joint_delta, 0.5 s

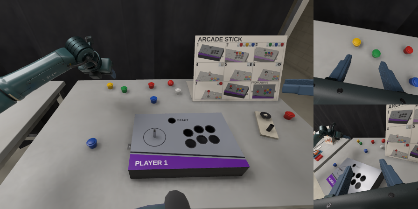R joints 19 50 16 110 -75 77 -22, 466 -294 249, 52 80 -31, 78 -59 -21, 60. L joints 73 47 -64 87 -130 72 41, 653 296 139, 65 5 -75, 6 -100 -1, 60. Torso joints 367. Base. Camera 114 10 454, 76 9 -65, 11 -99 0

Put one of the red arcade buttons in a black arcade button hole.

R456539485479339423597500 L490372487195484338387500 B500500500
